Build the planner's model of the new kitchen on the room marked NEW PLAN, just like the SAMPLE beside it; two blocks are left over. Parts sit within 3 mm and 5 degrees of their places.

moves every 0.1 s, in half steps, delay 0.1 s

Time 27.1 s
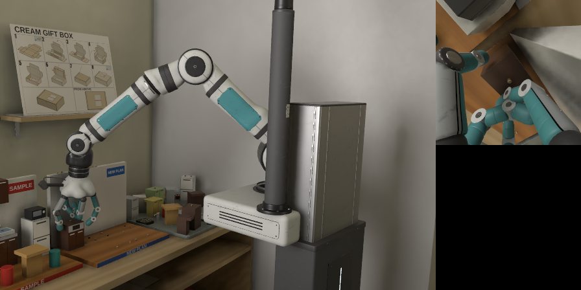C508 R393604586490599508556499583070t500444647i487504621m521530647r479530647l520507593e485485581

R529464513503486499500
R547468522501480498500
R562472529500472496500
R577480543503460495500
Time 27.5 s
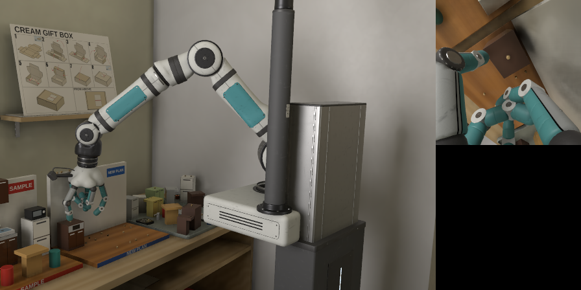C508 R400598589490599508545498589070t500444647i487504621m522530646r479530647l520507593e490480582

R587486554503450495500
R595490564504440493500
R596494569503432492500
R593496570503430492500
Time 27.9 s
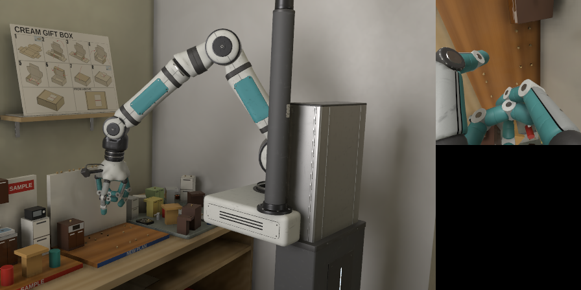C508 R419596601491599507506494600070t500444647i487504621m522530646r479530647l520507593e503472586

R590496568504428493500
R585498564504428493500
R583498563504428493500
R581498562503428492500
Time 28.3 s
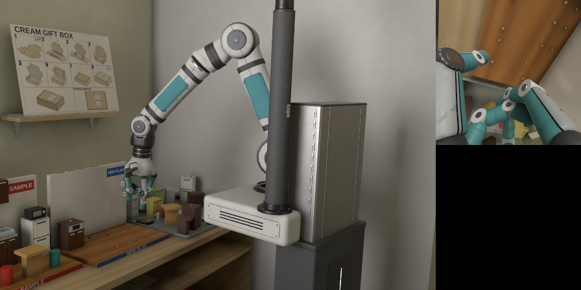C508 R438596616493600504454493589070t500444647i487504621m522530646r479530647l520507593e515466590

R580498561503428492500
R579498563504428493500
R579498563503428495500
R580498564501428494500
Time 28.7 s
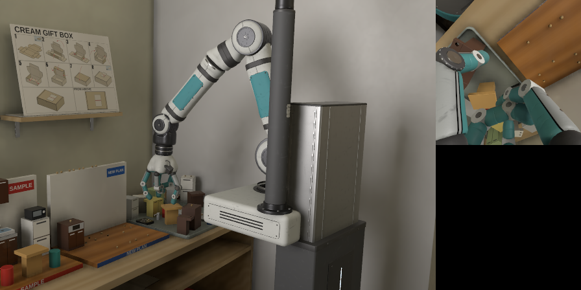C508 R458595631495600503412495546070t500444647i487504621m522530646r479530647l520507593e526463593

R582500565501428494500
R584500569501428494500
R586498570500430496500
R589498572500432496500
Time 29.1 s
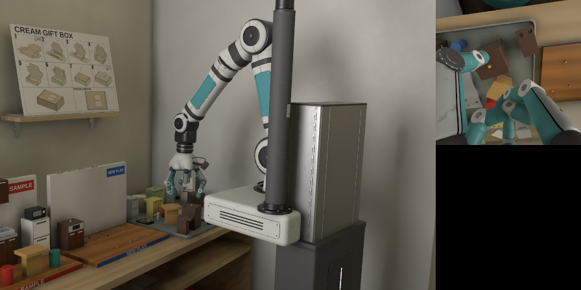C508 R473596644497600501400497501070t500444647i487504621m522530646r479530647l520507593e530463595

R589498572500434496500
R579498566500444496500
R567500558502454497500
R559500549501464498500
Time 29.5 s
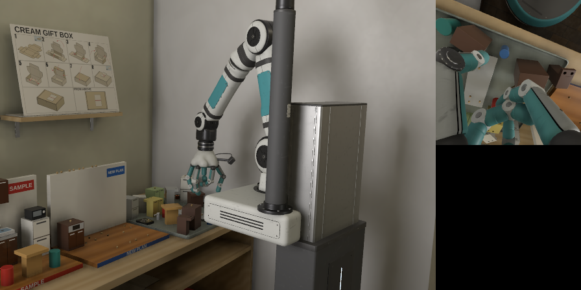C508 R491595658499600499409499458070t500444647i487504621m522530646r479530647l520507593e534463598

R550502541501472498500
R539510529501480498500
R528518520501486498500
R514524511501492498500
